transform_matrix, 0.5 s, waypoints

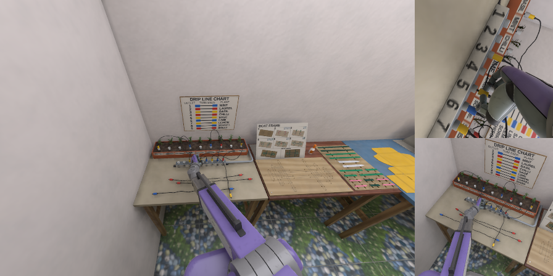R 754 31 65, 52 -78 -36, 82 57 -6, 0, tips 18 37 104, 19 58 104, 7 33 70, -8 29 64, -17 31 56. Base. Camera 38 152 893, 74 -17 -64, -23 -97 0
matrix: -0.253 0.819 0.515 0.754 0.265 0.571 -0.777 0.031 -0.931 -0.060 -0.361 0.065; gripper: 0.000; thumb: 0.018 0.037 0.104; index: 0.019 0.058 0.104; middle: 0.007 0.033 0.070; ring: -0.008 0.029 0.064; little: -0.017 0.031 0.056
base: 0.000 0.000 0.000

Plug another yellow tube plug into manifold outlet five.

matrix: -0.253 0.819 0.515 0.754 0.264 0.571 -0.778 0.029 -0.931 -0.061 -0.361 0.051; thumb: 0.021 0.058 0.087; index: 0.024 0.038 0.088; ring: -0.008 0.029 0.063; little: -0.017 0.031 0.057
